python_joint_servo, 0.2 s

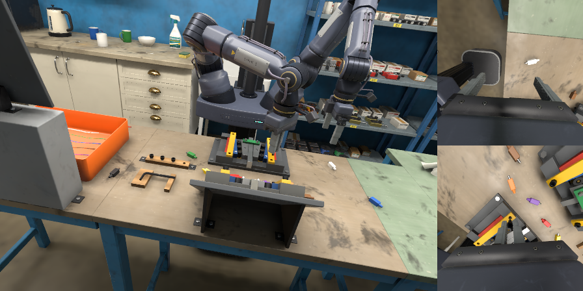R joints -13 67 44 69 -57 79 -169, 500 96 92, 0 0 -100, 81 -59 0, 12. L joints 17 10 6 122 -28 47 -82, 347 299 102, 0 -1 -100, 100 0 0, 108. Torso joints 579. Base. Camera 1174 -26 487, -85 -6 -52, -14 99 10
right.servo_j([-0.224, 1.177, 0.775, 1.207, -1.003, 1.382, -2.954])
right.gripper.move(0.012)
left.servo_j([0.297, 0.175, 0.100, 2.130, -0.491, 0.827, -1.438])
left.gripper.move(0.108)
torso.move(0.579)
base.move(0.000, 0.000, 0.000)

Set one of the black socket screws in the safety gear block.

right.servo_j([-0.221, 1.183, 0.771, 1.213, -1.007, 1.372, -2.950])
right.gripper.move(0.000)
